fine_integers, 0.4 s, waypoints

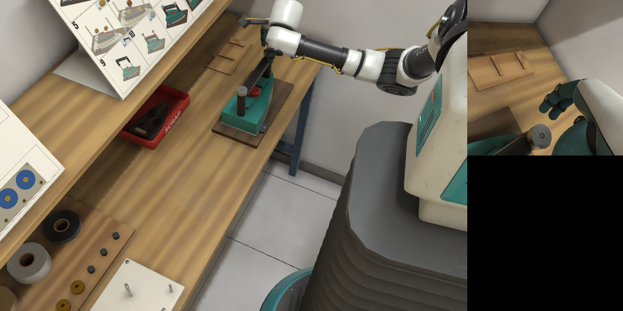R 420 -513 170, 0 0 -100, 37 -93 0, 61, tips 15 9 124, 24 85 125, 6 84 125, -10 40 65, -21 39 59. Base. Camera 231 534 1035, 16 -59 -79, -96 -28 1
42012,-51290,17020,30836,5919,-21,6054,1463,882,12427,2413,8457,12485,599,8415,12512,-978,4010,6493,-2106,3935,5880,0,0,0

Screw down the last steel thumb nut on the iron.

41631,-52069,19068,30838,5922,-25,6092,1501,901,12415,2403,8548,12551,597,8417,12517,-980,4006,6562,-2085,3973,5857,-6,10,0
